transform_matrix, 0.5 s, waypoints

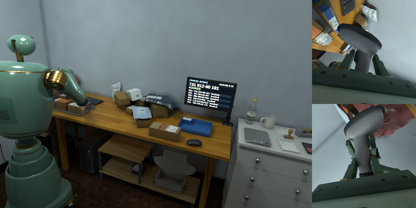R 551 77 318, 49 84 -24, -49 4 -87, 36. L 594 74 293, 27 -94 -22, 50 -6 86, 52. Base. Camera -1092 -1000 786, 93 9 -37, 12 -99 6
right matrix: 0.717 -0.491 0.494 0.551 -0.547 0.043 0.836 0.077 -0.432 -0.870 -0.238 0.318; gripper: 0.036
left matrix: 0.824 0.498 0.271 0.594 0.346 -0.063 -0.936 0.074 -0.449 0.865 -0.224 0.293; gripper: 0.052
base: 0.000 0.000 0.000

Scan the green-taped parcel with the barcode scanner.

right matrix: 0.540 -0.457 0.707 0.554 -0.723 0.177 0.667 0.103 -0.430 -0.872 -0.235 0.317; gripper: 0.026
left matrix: 0.884 0.468 0.001 0.593 0.102 -0.191 -0.976 0.089 -0.457 0.863 -0.216 0.292; gripper: 0.035
